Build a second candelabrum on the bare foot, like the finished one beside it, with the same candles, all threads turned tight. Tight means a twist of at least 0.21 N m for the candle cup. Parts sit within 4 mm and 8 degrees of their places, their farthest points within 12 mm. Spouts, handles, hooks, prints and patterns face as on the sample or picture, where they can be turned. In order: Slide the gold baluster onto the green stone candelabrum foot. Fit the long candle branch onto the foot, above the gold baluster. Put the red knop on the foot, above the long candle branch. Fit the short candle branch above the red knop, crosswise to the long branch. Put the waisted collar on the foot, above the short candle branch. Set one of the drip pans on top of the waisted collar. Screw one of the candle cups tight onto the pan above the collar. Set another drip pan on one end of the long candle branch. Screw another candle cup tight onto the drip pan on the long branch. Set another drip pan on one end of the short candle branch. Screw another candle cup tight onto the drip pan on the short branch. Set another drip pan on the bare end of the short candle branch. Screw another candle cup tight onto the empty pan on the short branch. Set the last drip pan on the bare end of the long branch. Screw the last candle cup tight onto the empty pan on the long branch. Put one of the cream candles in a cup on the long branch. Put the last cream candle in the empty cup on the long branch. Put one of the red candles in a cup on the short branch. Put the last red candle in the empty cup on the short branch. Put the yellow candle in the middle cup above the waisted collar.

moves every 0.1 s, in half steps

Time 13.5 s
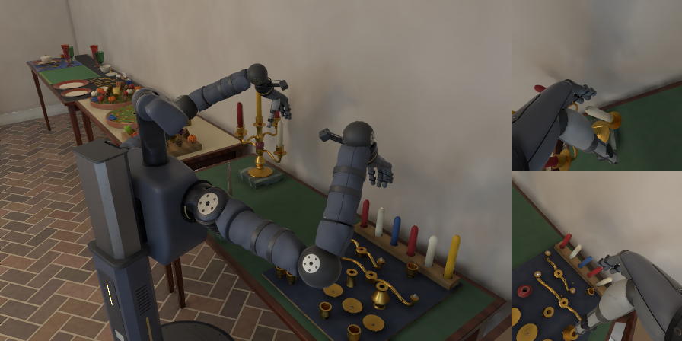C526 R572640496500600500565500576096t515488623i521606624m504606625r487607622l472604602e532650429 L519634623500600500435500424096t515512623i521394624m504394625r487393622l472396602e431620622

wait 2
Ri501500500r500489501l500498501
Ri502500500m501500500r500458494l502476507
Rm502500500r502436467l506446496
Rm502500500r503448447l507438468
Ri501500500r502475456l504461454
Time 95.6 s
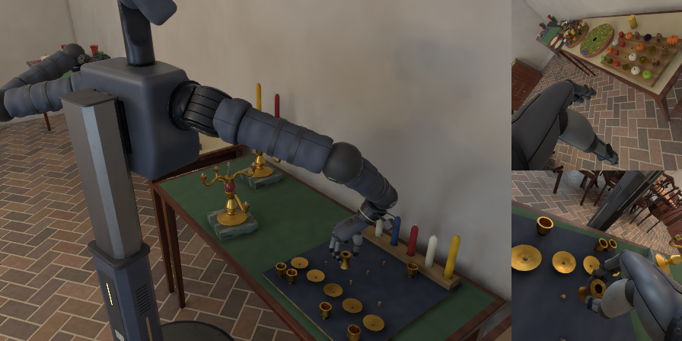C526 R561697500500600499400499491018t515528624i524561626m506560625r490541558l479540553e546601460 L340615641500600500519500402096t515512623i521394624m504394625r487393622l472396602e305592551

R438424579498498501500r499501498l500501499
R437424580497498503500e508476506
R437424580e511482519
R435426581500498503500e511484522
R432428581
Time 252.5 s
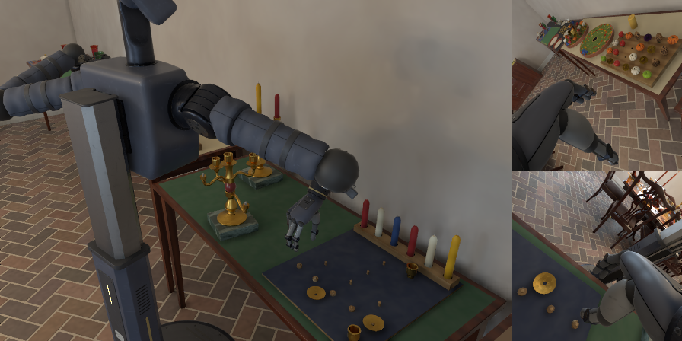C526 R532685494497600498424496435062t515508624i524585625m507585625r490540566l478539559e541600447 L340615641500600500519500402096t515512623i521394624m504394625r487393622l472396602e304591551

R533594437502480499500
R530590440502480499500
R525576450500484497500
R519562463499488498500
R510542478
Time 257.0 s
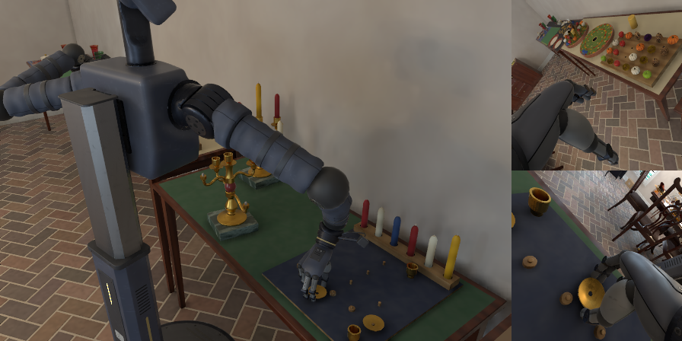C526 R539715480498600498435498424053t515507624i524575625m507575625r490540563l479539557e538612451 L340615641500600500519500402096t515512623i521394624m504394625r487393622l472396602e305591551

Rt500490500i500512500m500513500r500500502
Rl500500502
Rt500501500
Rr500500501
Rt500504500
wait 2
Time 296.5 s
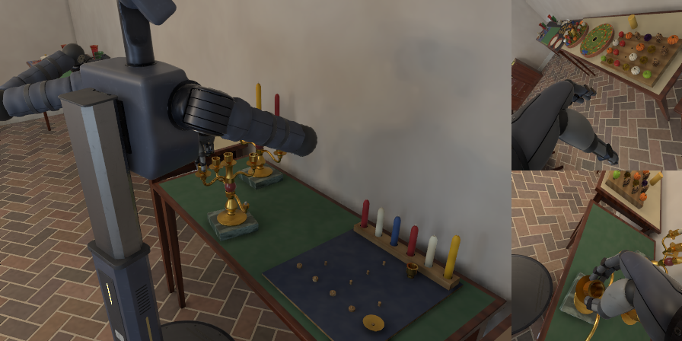C526 R451654565507597476473525593026t516527625i524567625m507568625r490542556l478541551e531616529 L339615641500600500519500402096t515512623i521394624m504394625r487393622l472396602e304591551

R505500503499564498500
R504500502499534498500
hold
hold
R503500500500496500500t500511497i499495499m499495498r500501500
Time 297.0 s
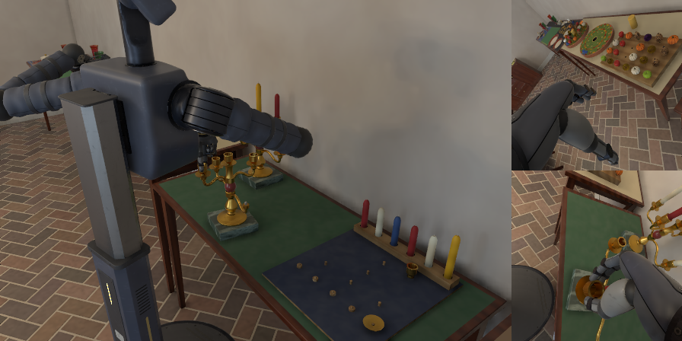C526 R451654566501597475494525597026t516527625i524567625m507568625r490542556l478541551e528618531 L339615641500600500519500402096t515512623i521394624m504394625r487393622l472396602e304591551

R503500500500494500500t500504500i500498500m500498500
R503500500499486498500t500499500i500501500m500501500r500499500
R501500502499472498500t500498500i500502500m500502500r500499500
R500500500497436500500t499497500i500503500m500503500
R497500497498400501500m500502500
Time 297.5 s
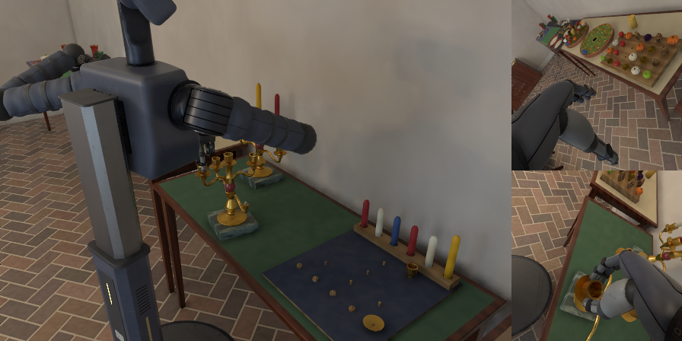C526 R451653566511596476462526589032t516523625i524570625m506570625r490542556l478541551e530615530 L340615641500600500519500402096t515512623i521394624m504394625r487393622l472396602e304591551

R496500495500382500500
R496500495500380500500r500500502l500499501
R496500495498380501500i500499500
R496500495500380503500
R499500496500380503500i499498500l500500501
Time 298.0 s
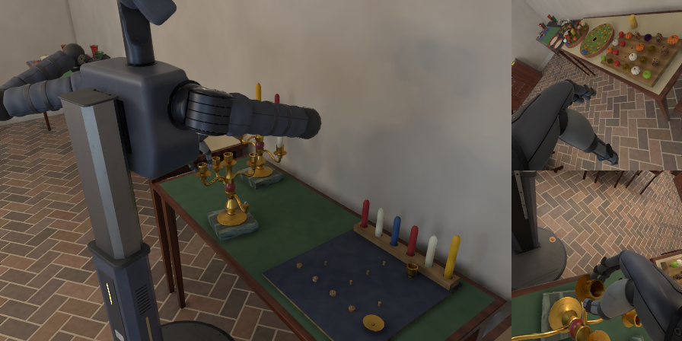C526 R451654565527596499404527505033t516522625i524571625m506571625r490542558l478540552e533605533 L340615641500600500519500402096t515512623i521394624m504394625r487393622l472396602e304591551

R502500496498382501500t500499499
R502500496498382501500r500500501l501500501
R502498496500382500500i500498499
R502498496500380500500m500499500
R503500497500380500500
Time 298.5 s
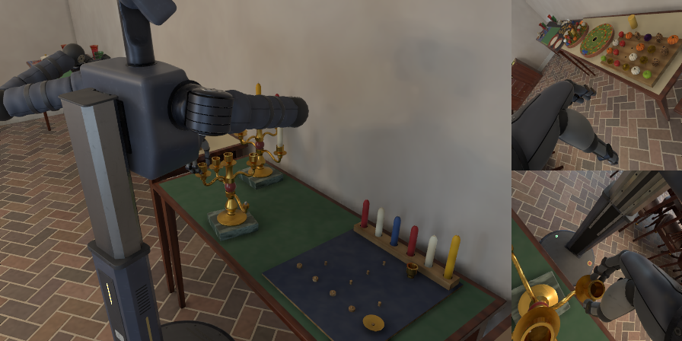C526 R451653565513597523452526416034t516522624i523569625m506571625r490542559l478540553e526600544 L340615641500600500519500402096t515512623i521394624m504394625r487393622l472396602e304591551

R504502499500382500500
R506500500500382500500e467474536
R506500500500382500500e468492527
R504500502500386500500e470502520
R503500500500406500500i500500501
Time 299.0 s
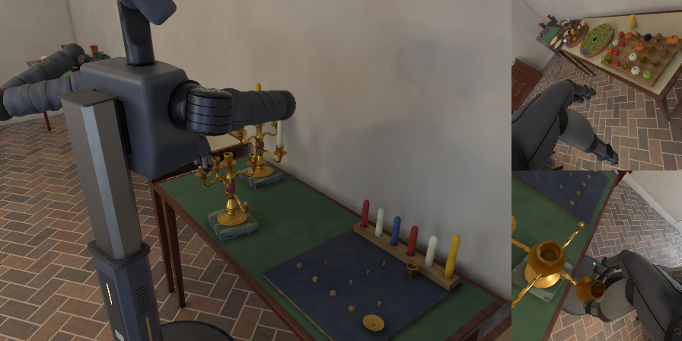C526 R451654565486596522551526418033t516521624i523569625m506570625r490542559l479540553e517597552 L340615641500600500519500402096t515512623i521394624m504394625r487393622l472396602e304591551

R503500500500430500500
R501500502499462498500t500501500r500499501l500500501
Rt499501500i500501500r500498503l500498503
R500500500500498500500m500501500r500498503l501498503
Rr500498503l501498503
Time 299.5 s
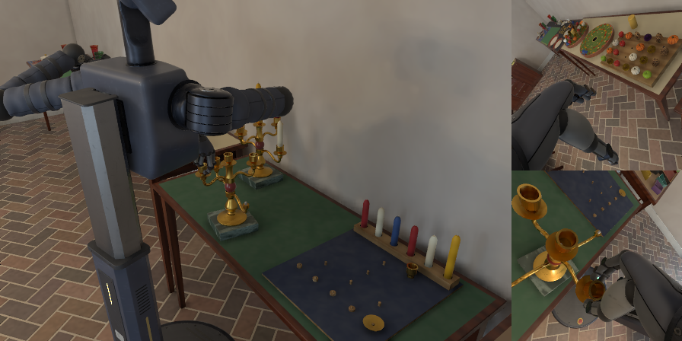C526 R451654565481597518570526433033t515522624i524570626m506571625r490540562l479539556e515594554 L340615641500600500519500402096t515512623i521394624m504394625r487393622l472396602e304591551

Rr500500502l500500502
Rt500504500i500495500m500496500r500501504l500501504
R500500500500502500500m500495500
R500500500500506500500t500504500i500494500m500495500
R499500498500514500500t500501500i500498500m500499500
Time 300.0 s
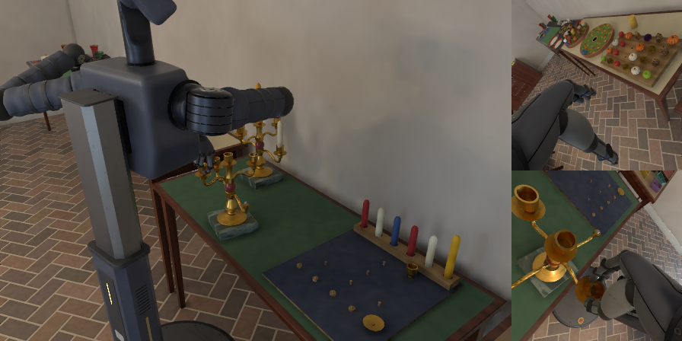C526 R451654565482597518567526431028t515524624i524567626m506568626r490540566l479539560e515594554 L340615641500600500519500402096t515512623i521394624m504394625r487393622l472396602e304591551

R499500498500526500500t501507499i499496499m500497499r500500499l500500499
R497500500500562500500t501513497i499494498m500495498r500500497l500500497
R496500498501598502500t501510497i499496498m500496498l501500497e518510484
R496500498501614502500t502509498i499495498r500500497e526498481
R496500501500616500500r500500497l501501498
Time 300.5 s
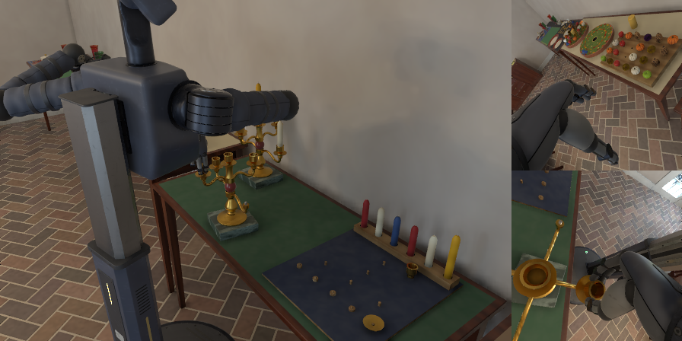C526 R451654565500597526502526403027t515526624i524567625m506569625r491540563l479539557e519596551 L340615641500600500519500402096t515512623i521394624m504394625r487393622l472396602e304591551

R496500501500618500500l500500498
R496500501500618500500t501509498i499493499m500494498r499500497l500500498e536536456
R495500504501618502500t501511497m499493498r499500497l500500498
R497500505501618502500l500501498
R500500506500618500500i499492498r500501497l500501498
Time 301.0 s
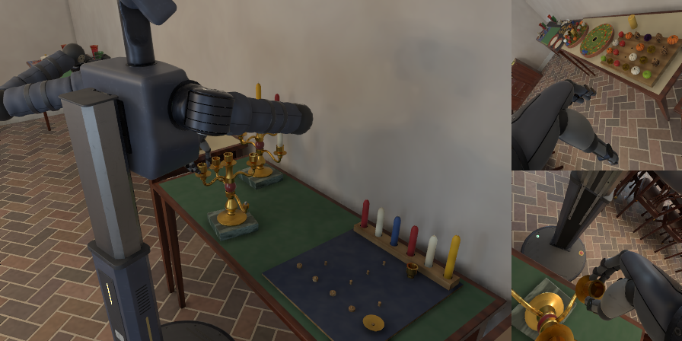C526 R451654565523597512415526455026t516527624i524567626m506568625r490540559l479540553e528604540 L340615641500600500519500402096t515512623i521394624m504394625r487393622l472396602e304591551

R500500506500618500500l500501498
R501500507502618499500l500501498
R502500506502616499500t501511497r500501499
R504500507500616500500
R505500506500618500500
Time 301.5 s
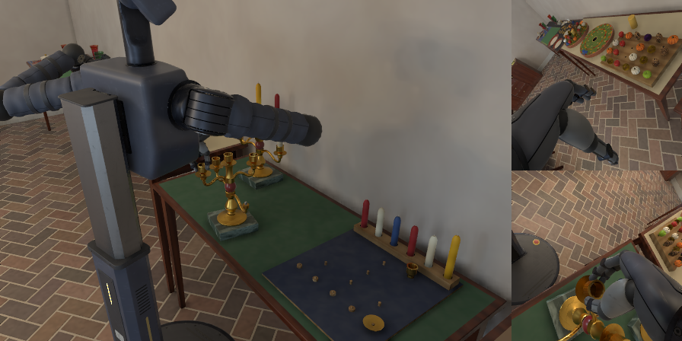C526 R451654565521597485420526555026t516526624i524567626m506567625r490542557l478541551e534609530 L340615641500600500519500402096t515512623i521394624m504394625r487393622l472396602e304591551

R507500505499620498500i498492498r500501499
R505500503499614498500
R505500503502592499500e479522513
R504500502502564499500
R504500502499534498500t499512497m501495498r499501500
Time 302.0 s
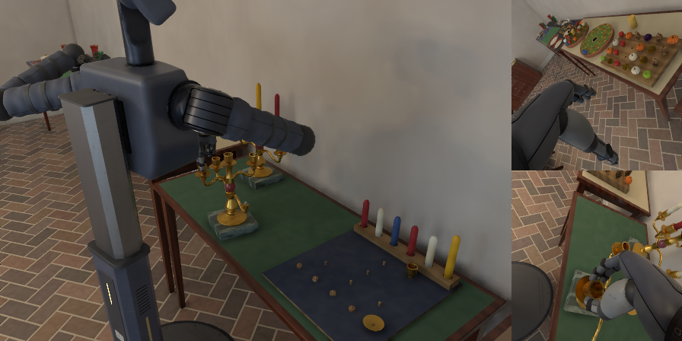C526 R451654566503597475486525596026t517526624i524567625m506567625r490542556l478541551e529617530 L339615641500600500519500402096t515512623i521394624m504394625r487393622l472396602e304591551

hold
hold
R503498500500496500500t499509498i499494499m500496499
R503498500500494500500t500503500i500498500m500499500
R503500500500486500500t500499500i500501500m500501500
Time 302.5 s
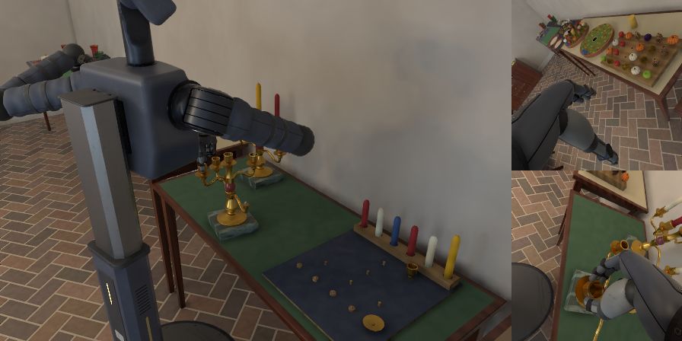C526 R451654566504597475486525596027t517525624i524567626m506567625r489543556l478541551e529617530 L340615641500600500519500402096t515512623i521394624m504394625r487393622l472396602e304591551

R500500500499472498500t500498500i500502500m500502500
R499500498499436498500
R497500497498400501500
R496500495498384501500
R496500495498380501500t500501500
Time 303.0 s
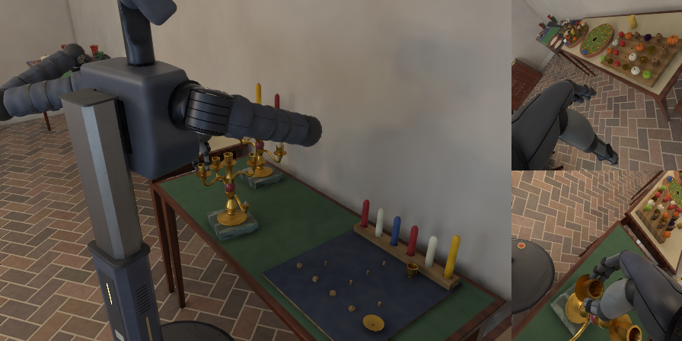C526 R451654566521596484424527560032t517523624i524570626m506569625r489543556l478541551e534609530 L340615641500600500519500402096t515512623i521394624m504394625r487393622l472396602e304591551

R496500495498380501500
R498500494500380503500
R499500493500380503500i499498499
R502500493498380501500i499498499
R502500493500382500500
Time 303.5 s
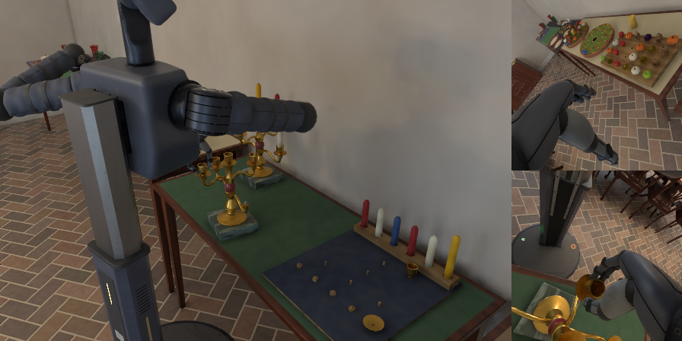C526 R451654566524596511413526458031t517524624i524570625m506570625r489543556l478541551e531601538 L340615641500600500519500402096t515512623i521394624m504394625r487393622l472396602e304591551

R502500496500382500500i500498499m500500499
R505500496500382500500m500499499
R506500498500382500500i500498500
R504500499500382500500
R504500502500382500500
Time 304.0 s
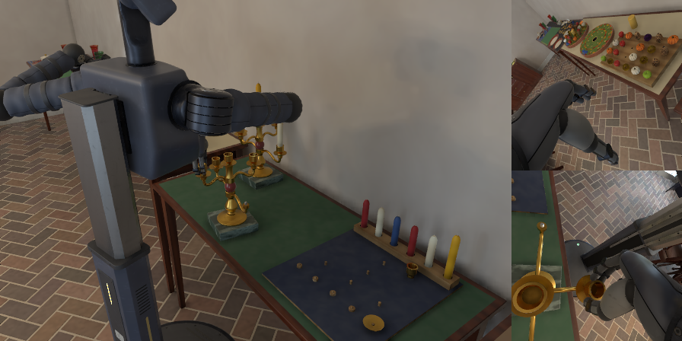C526 R451654565500596526498526404030t517524624i524569625m506570625r489543556l478541551e521597549 L340615641500600500519500402096t515512623i521394624m504394625r487393622l472396602e304591551

R504500502500382500500e465496527
R504500502500386500500i501500500
R504500502499408498500i501500500
R503500500499436498500i500501500e488502508
R500500500500466500500
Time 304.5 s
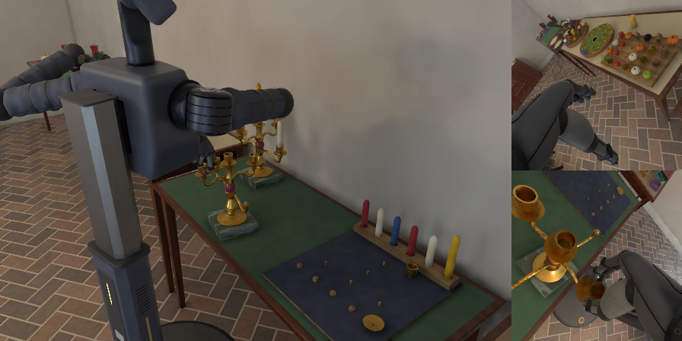C526 R451654565481597518570526433030t517524624i524569625m506569624r489543556l478541551e515596553 L340615642500600500519500402096t515512623i521394624m504394625r487393622l472396602e304591551

hold
hold
R500500500500502500500t498499500i500496500m500497501r501497510l501498509
R500500500500506500500i500495500
R499500498500512500500m500499501
